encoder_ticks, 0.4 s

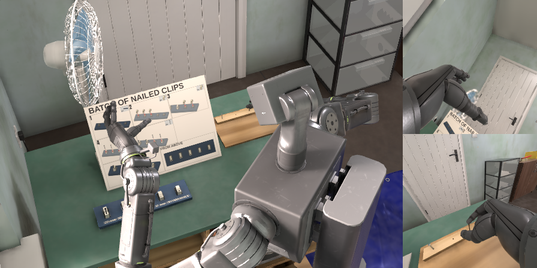R joints -32 60 7 102 -4 -45 145, 433 -553 94, 72 7 -69, 10 -99 1, 9, tips 13 24 105, 13 54 105, 5 37 62, -8 34 55, -18 33 50. L joints 40 32 -25 135 29 -46 100, 482 35 526, 28 -96 -5, -89 -24 -38, 81, tips 13 10 103, 18 -89 104, 3 -89 105, -11 -90 102, -24 -88 86. Torso joints 759. Base. Camera -256 835 1550, 38 -58 -72, -86 -51 -4
1683,2734,2133,3211,1997,1540,3693,9,13,24,105,13,54,105,5,37,62,-8,34,55,-18,33,50,2506,2415,1764,3586,2375,1519,3182,81,13,10,103,18,-89,104,3,-89,105,-11,-90,102,-24,-88,86,759,0,0,2048

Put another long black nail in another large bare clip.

1848,2667,2027,3031,1954,1591,3687,9,13,23,105,13,54,105,5,37,62,-8,34,54,-18,33,50,2506,2415,1765,3587,2375,1520,3182,81,13,10,103,18,-89,104,3,-89,105,-11,-90,102,-24,-88,86,759,0,0,2048
